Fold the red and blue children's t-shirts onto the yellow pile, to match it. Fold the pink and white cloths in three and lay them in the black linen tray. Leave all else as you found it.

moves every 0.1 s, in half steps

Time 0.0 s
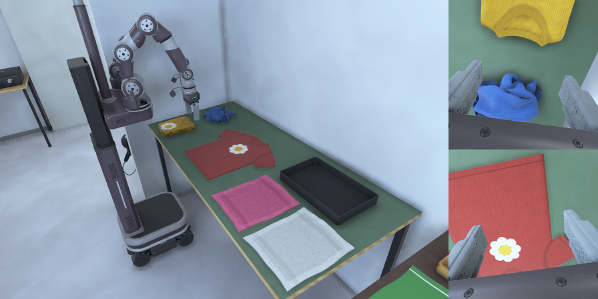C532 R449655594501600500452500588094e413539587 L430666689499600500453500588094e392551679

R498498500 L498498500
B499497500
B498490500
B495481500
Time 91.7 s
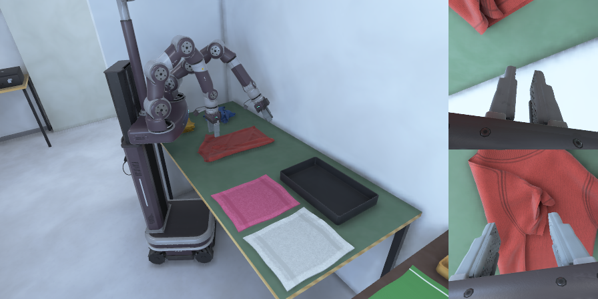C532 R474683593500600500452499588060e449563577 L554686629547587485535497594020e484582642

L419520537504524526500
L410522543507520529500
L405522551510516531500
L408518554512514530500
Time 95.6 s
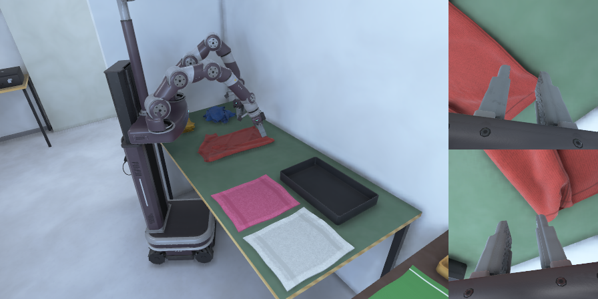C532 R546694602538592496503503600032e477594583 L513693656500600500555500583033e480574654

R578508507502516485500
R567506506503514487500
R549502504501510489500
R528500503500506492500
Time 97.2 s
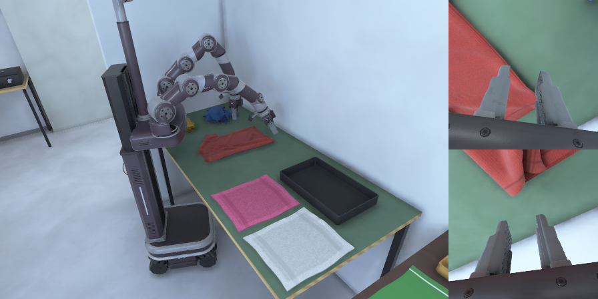C532 R561696613547588500499500600032e485607582 L504693658500600500541500591033e472574650

B503455563
B504451568
B504447573
B504445576
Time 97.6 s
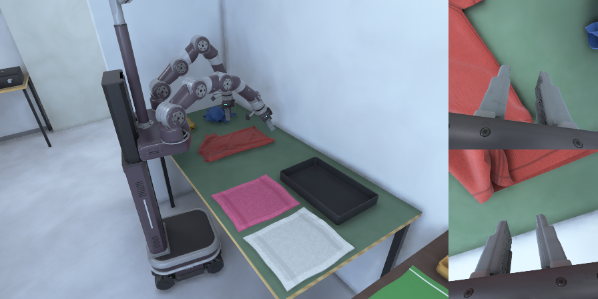C532 R557696625546588510478500597032e489607578 L492693656500600500521500598033e463574643

B504444579
B505443580
B505442580
B504443579
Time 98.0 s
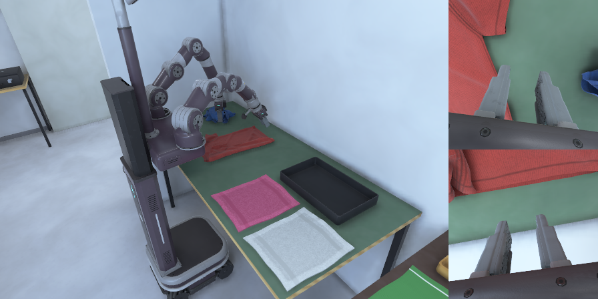C532 R550696638542588521455500589032e495607576 L479693652500600500497500600033e454574632

B504445577
B504448573
B504451568
B503454563
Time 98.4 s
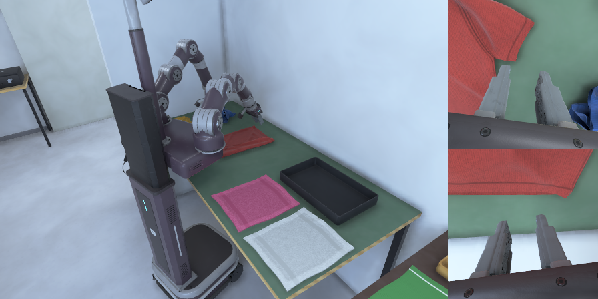C532 R540696647536588529436500577032e500607575 L468693645500600500475500597033e448574620

B502459557
B502465550
B502470541
B501476533
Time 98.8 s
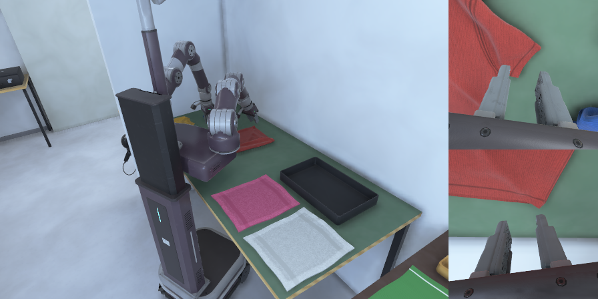C532 R534696652532588534426500567032e504607574 L462693640500600500461499592033e446574611

B500483524
B500490514
hold
hold
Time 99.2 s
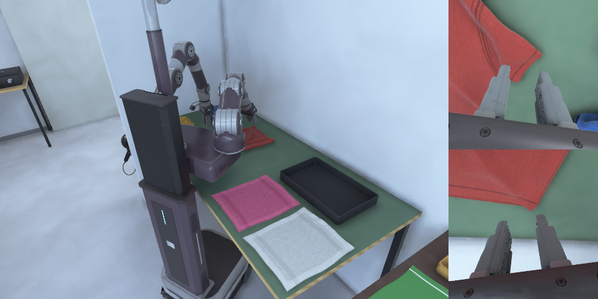C532 R532696653530588536424500564032e506607574 L461693638500600500458499591033e445574609

hold
R499500502 L498502499
R500504506 L498508499
R500510515 L498518499500498500500
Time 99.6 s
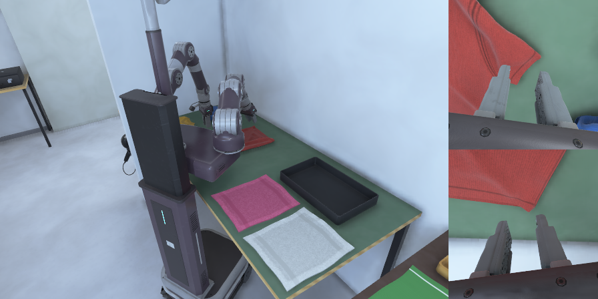C532 R531697654530588535424500565032e505609575 L460695639500600500458500591033e445575609

R498516523500498500500 L496526501
R496522526 L492534502500498500500
R498526523502498500500 L492538500500498500500
R500528515502498500500 L496540499
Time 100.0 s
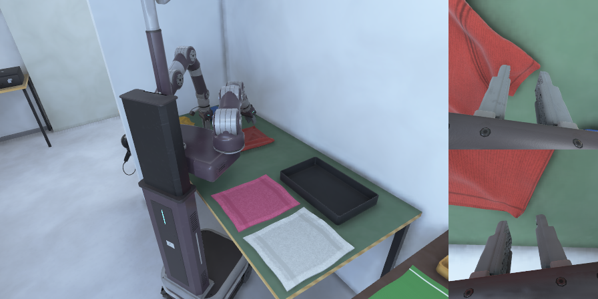C532 R531703660530589536423501563032e505619578 L459703639500600500457500590033e446580613

R500528506502496500500 L500538498502498500500
R500528502 L499536496
R501526498 L499530496
R501518496 L500520498
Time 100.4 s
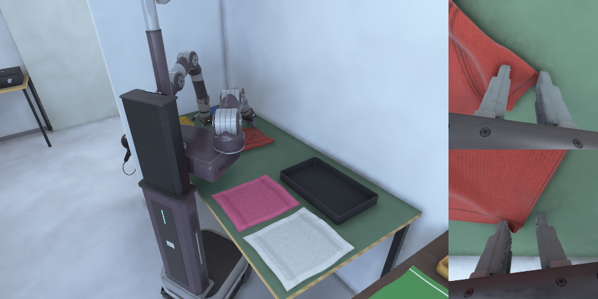C532 R531709661529588537422500562032e505626578 L459711639500600500456500590033e448587616

R500510498 L500512498
R500504498
hold
L501498498
hold
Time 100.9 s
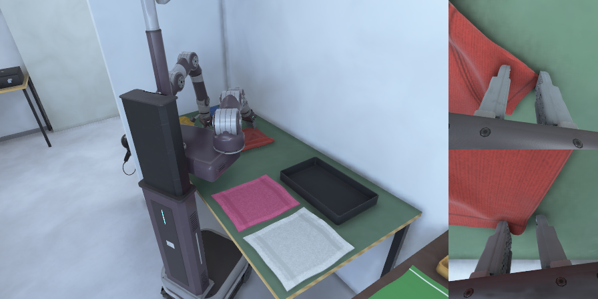C532 R531710661530588537422500562032e505628578 L459712639500600500456500590033e448589617

hold
R501500496 L500500498
R501502496 L500502498
R499504496 L500502498
R499506496 L501502498
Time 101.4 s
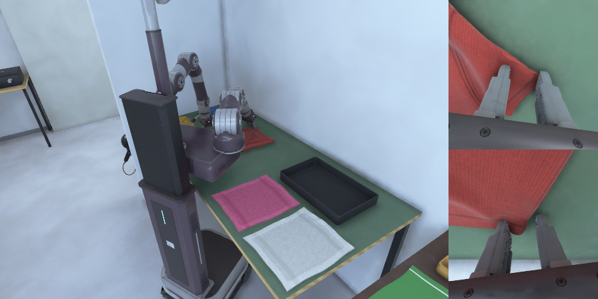C532 R531710661530588537422500562032e505628578 L459712639500600500456500590033e448589617

L501504498
hold
hold
hold
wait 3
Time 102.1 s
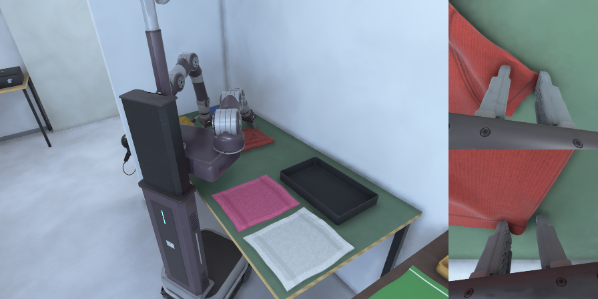C532 R531710661530588537422501562032e505628578 L459713639500600500456500590033e448589617

L500502498500500500500
hold
hold
hold
R503504495500500502468 L501504496500500500490
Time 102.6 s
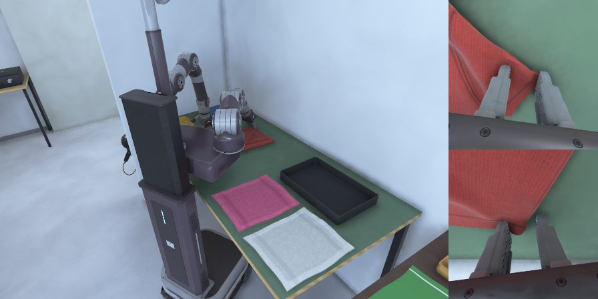C532 R531710661530588537422501562032e505628578 L459713639500600500456500590033e448589617

R508504490 L506504490500500500490
R511504487 L507502486500500500490
R511506487 L507502486500500500490
R510506489 L507502486500500500490
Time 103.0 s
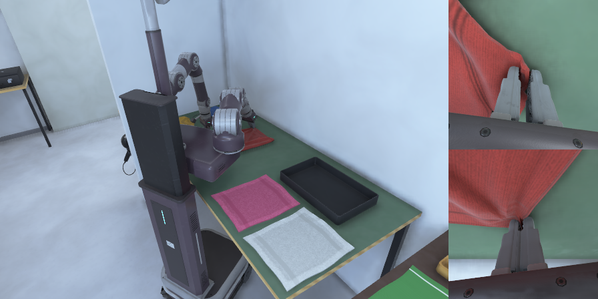C532 R533710660529588537422500562003e506626578 L460713637501600500456500590013e449589617

R506506490498502500500 L504504491500500500493
R504506493 L500504494500500502494
hold
L501502496500500500500
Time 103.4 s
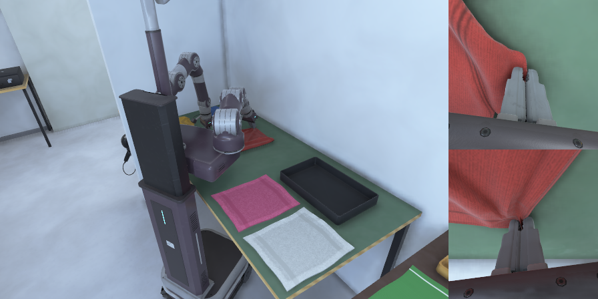C532 R533710659529588537422500563003e507626578 L460713637500600500456500590005e450589616

hold
L500504498
hold
hold
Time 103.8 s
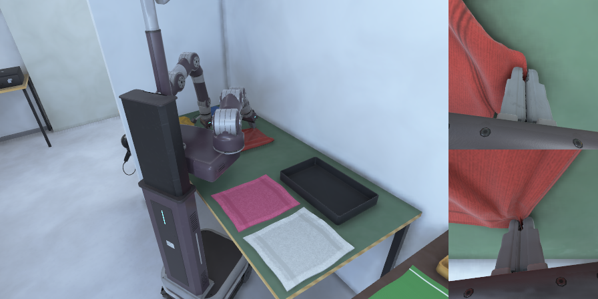C532 R533710659529588537422500563003e507626578 L460713637500600500456500590005e450589616

hold
R503504495 L501498496
R502502493 L501490496
R502496493 L502478493
R502492491 L503466489
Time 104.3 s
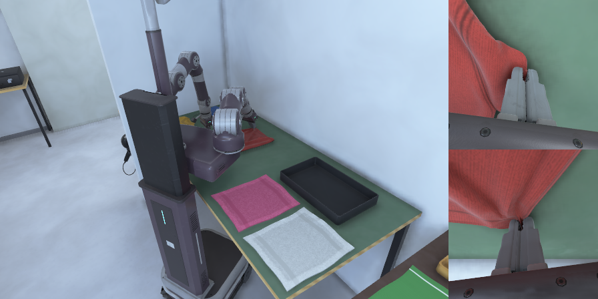C532 R533710659529588536422500563003e507625578 L461711636500600500456500590005e449587615

R503486489 L504458484
R503482489500498500500 L506456482
R503482489 L508460482
R503482489 L509464479
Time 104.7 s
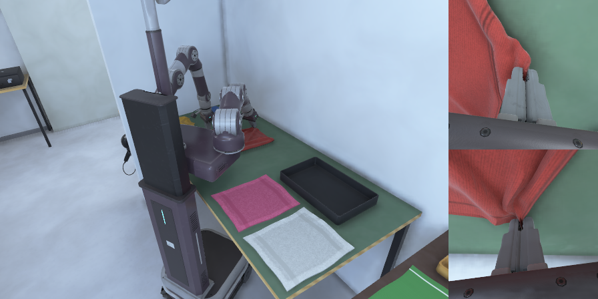C532 R534707657529588537421500562003e507620577 L462702633500600500456500590005e449579610

R505484486 L511470477
R505486486 L512474472
R504486484 L515476467
R506486482 L516476465
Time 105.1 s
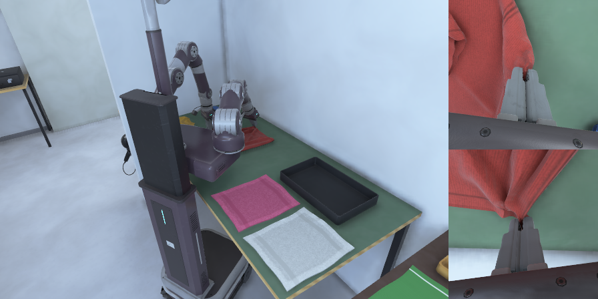C532 R535704655529588537422500562003e508615576 L464696628500600500456500590005e450573605

R507488480 L519478460
R509488479 L520482458
R510488481 L519486460
R508492482 L517490463
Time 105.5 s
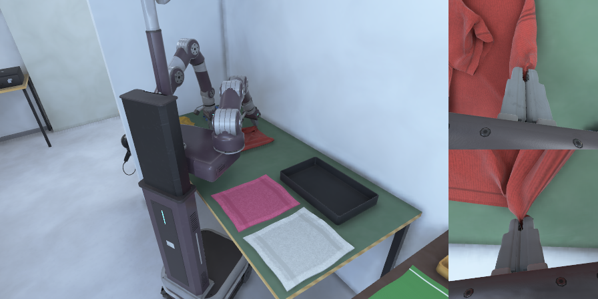C532 R537702651529588537421500562003e509610574 L469692619500600500456500590005e453569599

R505494486 L514494472
R502496491 L508496483
R501496496
hold
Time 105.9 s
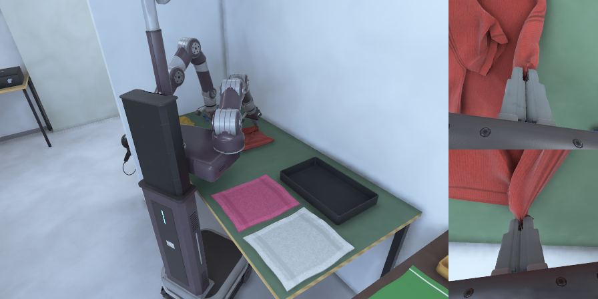C532 R538701649529588537422500562003e510609573 L471691615500600500456500590005e454568596

L500498498
hold
hold
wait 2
R501498496 L502500493
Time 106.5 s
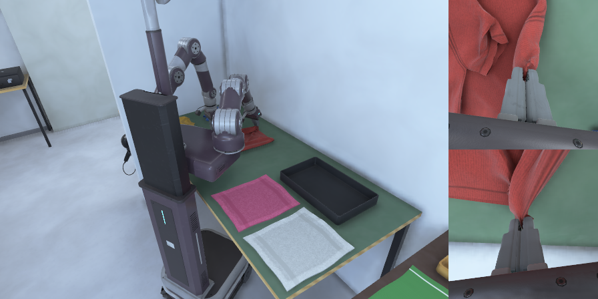C532 R538701649529588536422500562003e510609573 L471691615500600500456500590005e454568596

R500498494502500501500 L505500488
R504498491505500503500 L509502479
R505498486507502504500 L512504472
R506498484510502506500 L514506466
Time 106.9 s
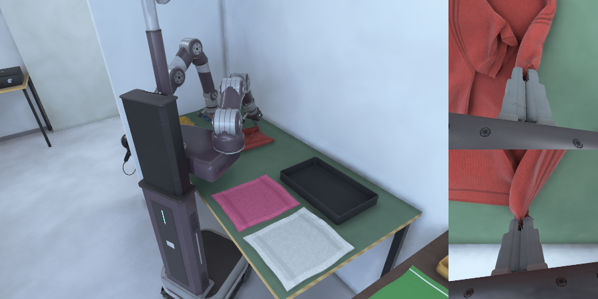C532 R539701647527588540422496562003e511607572 L473692611500600500456500590005e456569594

R506500482510500506500 L517510463
R506502482510500506500 L518514465
R506504482510500506500 L515516467
R506502484512500505500 L513516470
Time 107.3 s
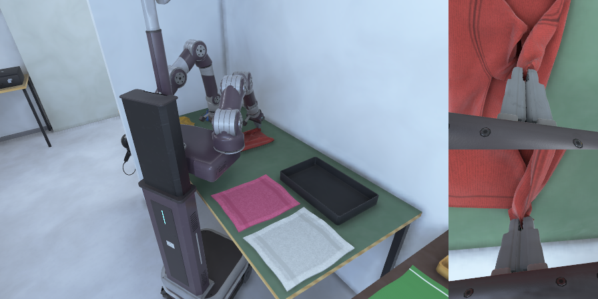C532 R540702644523585547422488562003e513605569 L476696604500600500456499590005e461570591

R506504484512500505500 L513520470
R506508484512500505500 L514524472
R504512484512500507500 L512528474498500499500
R502514485510502506500 L509528477
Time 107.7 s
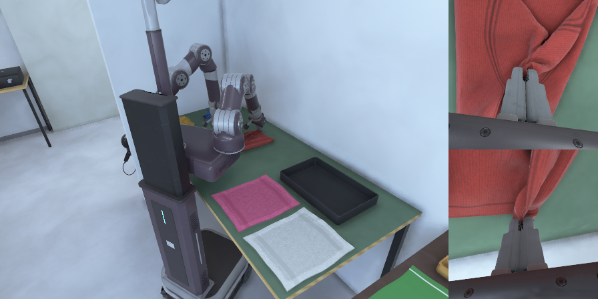C532 R542704641519582554423479560003e515606565 L479702598500600499456500590005e467575590

R503514487509500504500 L506524482
R502510491507500504500 L505518486
R500506494 L502510491
L501504498
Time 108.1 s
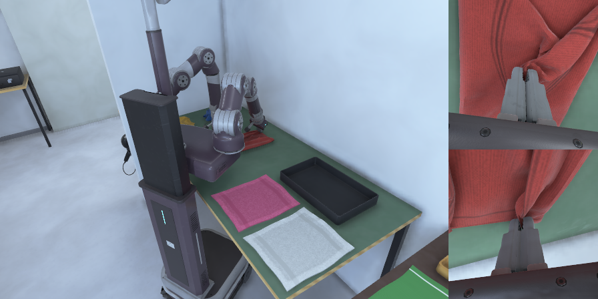C532 R542707639518580557424475560003e516609562 L480705596500600499456501590005e470579589

L500500500
hold
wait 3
L498498499
hold
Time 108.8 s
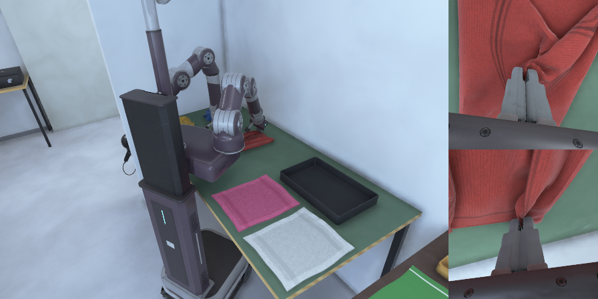C532 R542707639518580557424475560003e517609562 L480705596500600499456501590005e470579589

hold
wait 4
R500498498502500500529 L498500499502500500535
hold
R500498498500500500500 L500498498
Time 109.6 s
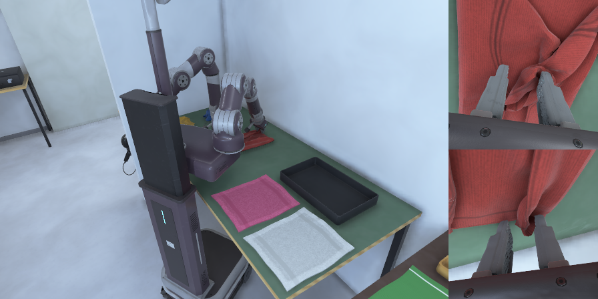C532 R543707639518580557424474559032e516610561 L480705596500600500456500590040e470579590

hold
R498498499
hold
hold
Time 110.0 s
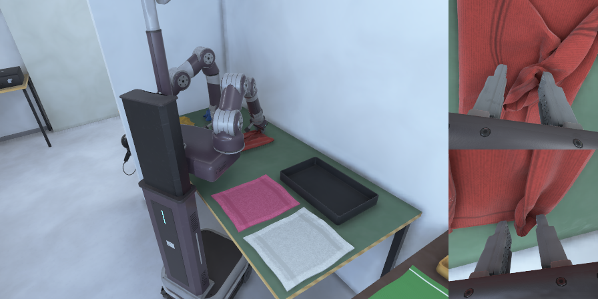C532 R542707639518580557424475560032e516609562 L480705596500600500456500590040e470579589

hold
R500498494 L501498496
R503498489 L502498493
R506496482498500499500 L505498486
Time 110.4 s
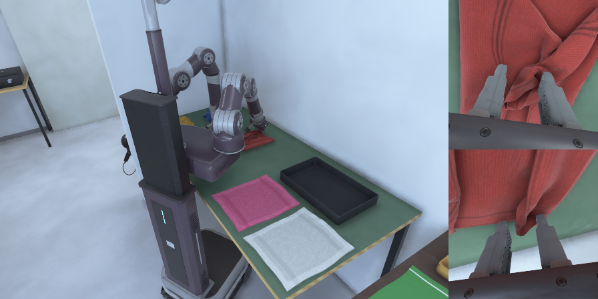C532 R543707638518580557424474560032e517609561 L480705595500600500456500590040e471579589

R508496475 L508496482
R511496470498500499500 L511494477
R513494468495500497500 L513492476
R514488466493500496500 L512488474
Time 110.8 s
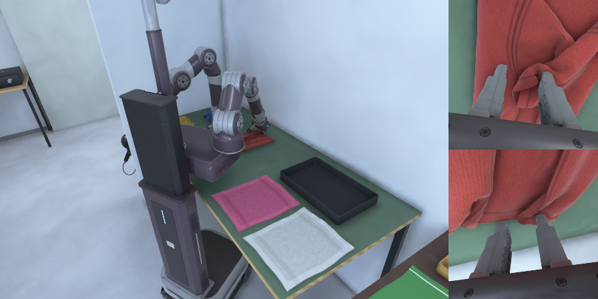C532 R546706633519581555423477560032e518607558 L483704591500600500456500590040e472578585

R513482468490500494500 L511482477
R506480476488500495500 L506476484
R499478486488500495500 L502474491
R496478491491500496500 L497476497
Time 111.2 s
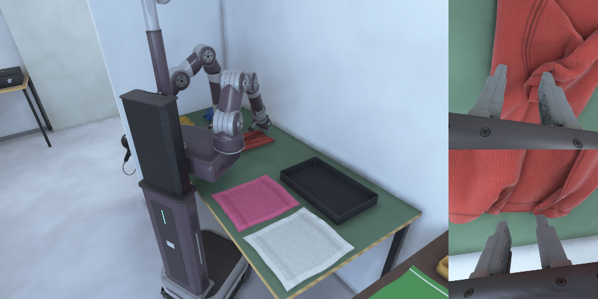C532 R547702628522584549423485561032e517601557 L484700588500600500456500590040e471574581

R494478491491500498500 L494474500
R494478491491500498500 L492472502
R492478492491500496500 L489472505
R490476492491500496500 L485470508
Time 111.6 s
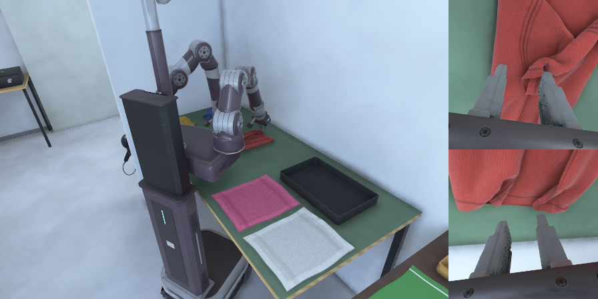C532 R546698626524587543422491562032e516595558 L483694588500600500456500590040e467569580

R490476492491500498500 L482470509
R489476490489500499500 L479468514
R487478489489500499500e495470514 L475468517e482486501
R487480491491500498500e494474510 L474470519e468478504
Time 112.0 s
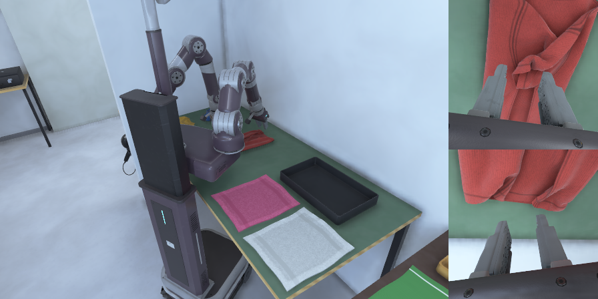C532 R544693624525590536422496563032e515589559 L479687591500600500456500590040e461563580

R490482492493498498500e493482504 L476474520e468484504
R492488494 L481480515500500502500e476488504
R495490497498500499500 L488486509
R497496497 L495494503
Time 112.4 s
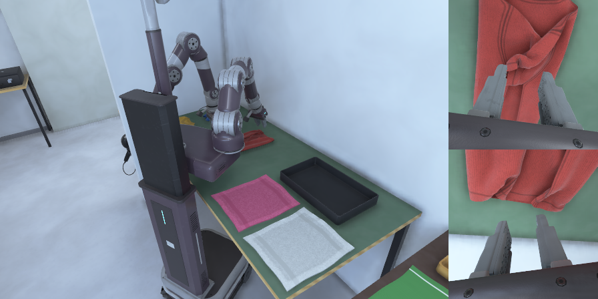C532 R543690623526591533422500562032e513586559 L475683595500600500456500590040e456560581

L498498500
L500498500500500500500
hold
hold
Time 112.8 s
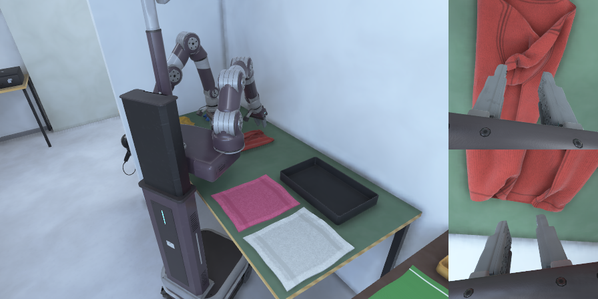C532 R543690623526591533422500562032e513586559 L475683595500600500456500590040e455560581

R494498493500496500510 L497500497500502500503
R490498486500492500500 L497500495500506498503
R482498476498484500500 L496502493500512498500
R473498468496476499500 L494502491501516498500
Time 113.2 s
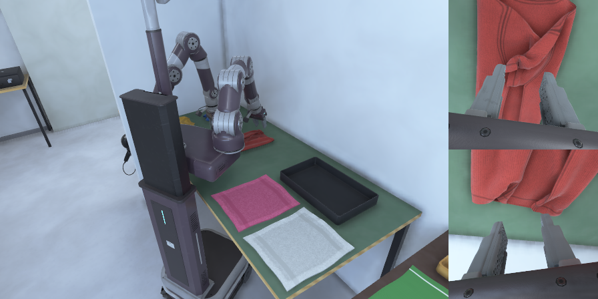C532 R540690620524591534418500557042e513584558 L474683594500600499460501592043e455560581

R467500461496470499500 L493504489501520496500
R462502456494468500500 L492506485499522494500
R461500452494466500500 L492506485499524496500
R461500452494464501500 L493504487501524496500
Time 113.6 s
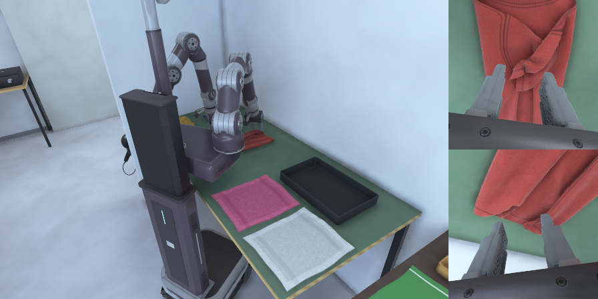C532 R533690611517592535407503535042e512579554 L473685592504600499476502597043e455560581

R461502450494464501500 L493506487500524494500
R461502450494466500500 L493506487499524494500
R461500452494466500500 L492504485499524496500
R459502451494466501500 L492504485501524496500
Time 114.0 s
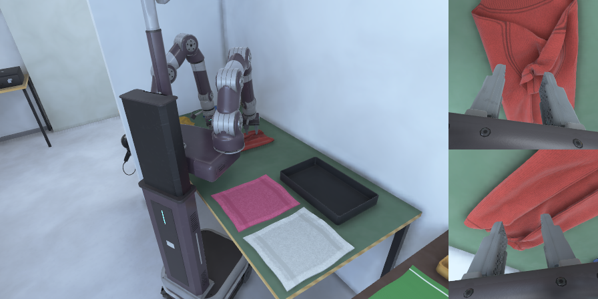C532 R525690601508594534401505509042e511574552 L472686589507600498493503600043e453562580

R461502450494466501500 L493506487501524496500
R461502452496464499500 L493506487499524496500
R461502450494464500500 L492504485499524494500
R461502450494466500500 L492504485499524494500
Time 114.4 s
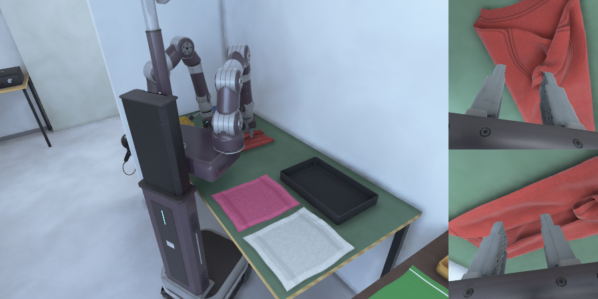C532 R517691591499595531402505482042e510571549 L470688587511599496512503599043e448564577

R461502450494466500500 L492504485501524496500
R463502450494466501500 L492506485501524496500
R463500452494466501500 L492506485499524496500
R463500450494464500500 L493504487499522496500
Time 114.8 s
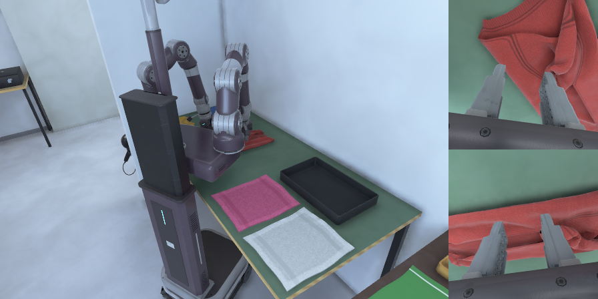C532 R508691580492596526410504457042e508569547 L469689584513599493530503595043e443566574

R463502450494464500500 L491504488501522496500
R463500450494466501500 L490504486500524494500
R463500450494466501500 L492506485499524494500e488508495
R465500451496466499500 L493506487499522496500e501504504
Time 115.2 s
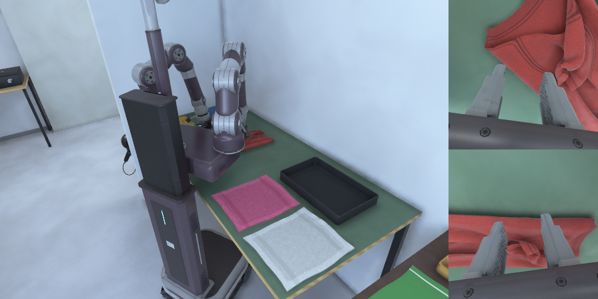C532 R500691569486597519424502435042e506567545 L467691581516598490547501588043e440569572

R468502454496470499500 L493504487499520496500
R472500462496474499500 L495504489501518496500
R481500472496480501500 L496502493501514498500
R487500483496488501500 L497500495500508500500e500500502
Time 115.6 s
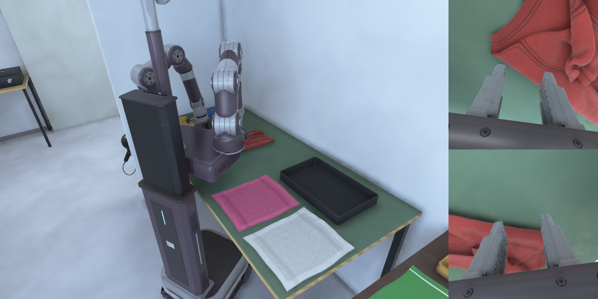C532 R495692561484598513439501421042e502567543 L466692579517598488558500581043e438570571

Le503498503
R500500498 L500500498
hold
hold
hold
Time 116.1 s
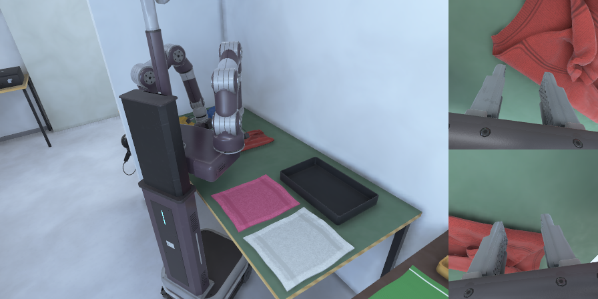C532 R494692560483598512440500420042e502567544 L466692579516598488559500581043e439570571

B500506493
B499518479
B499532463
B500543450
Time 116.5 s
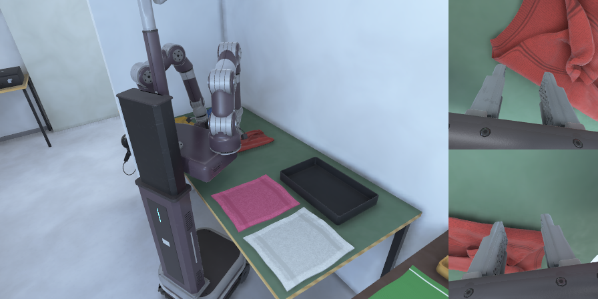C532 R491692561483598513436499424042e498567544 L465692581515598487564500577043e436570576

B500551440
B501557433
B501559430
B501558431
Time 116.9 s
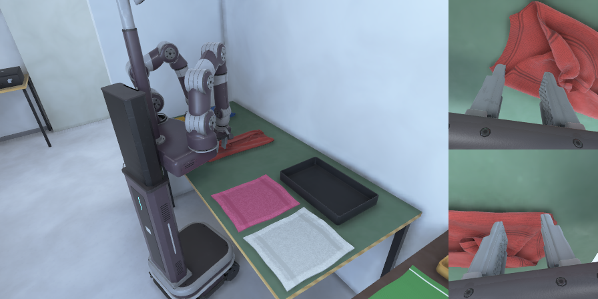C532 R479692566487598516422500438042e483567548 L457692591513598484578500563043e429570591

B500554435
B500548443
B500538455
B500526469
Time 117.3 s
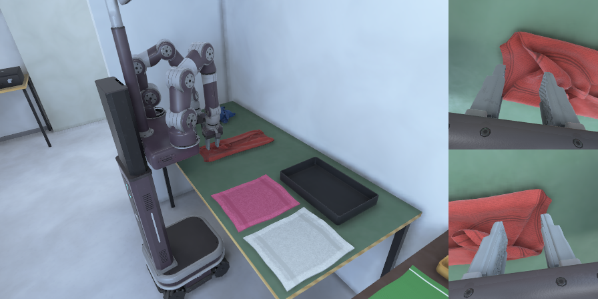C532 R470692572490598518412500452042e472567553 L453692601510598482587500548043e425570605

B500514484
hold
hold
hold
